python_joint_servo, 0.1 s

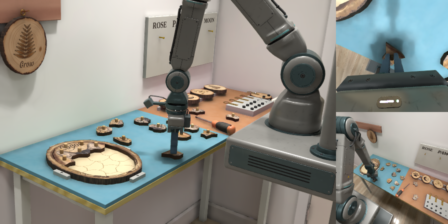R joints -18 38 1 134 -8 8 -5, 388 117 807, 0 -1 -100, 54 -84 0, 9. Torso joints 544. Base. Camera -277 1208 1331, 51 -80 -30, -83 -55 6
arm.servo_j([-0.322, 0.659, 0.025, 2.342, -0.140, 0.144, -0.093])
arm.gripper.move(0.009)
torso.move(0.544)
base.move(0.000, 0.000, 0.000)

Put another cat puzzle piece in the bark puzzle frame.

arm.servo_j([-0.311, 0.597, 0.037, 2.350, -0.129, 0.199, -0.088])
arm.gripper.move(0.000)
